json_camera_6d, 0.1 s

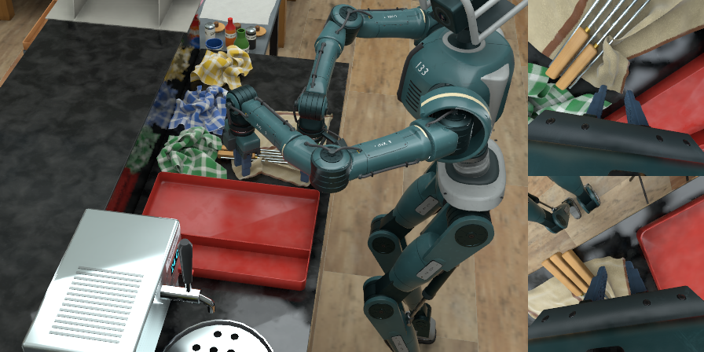R 111 -10 1977, -1 74 67, -41 61 -68, 34. L -55 -25 1991, -2 74 67, 45 60 -66, 33. Base. Camera 1359, 1 -74 -67
{"right": {"position": [0.111, -0.010, 1.977], "rotation": [0.913, 0.284, -0.293, -0.408, 0.610, -0.679], "gripper": 0.034}, "left": {"position": [-0.055, -0.025, 1.991], "rotation": [0.891, -0.293, 0.348, 0.455, 0.601, -0.657], "gripper": 0.033}, "base": [0.000, 0.000, 0.000]}

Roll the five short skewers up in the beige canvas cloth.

{"right": {"position": [0.106, -0.001, 1.986], "rotation": [0.902, 0.303, -0.307, -0.431, 0.597, -0.676], "gripper": 0.034}, "left": {"position": [-0.056, -0.014, 1.999], "rotation": [0.874, -0.313, 0.371, 0.485, 0.590, -0.645], "gripper": 0.033}, "base": [0.000, 0.000, 0.000]}
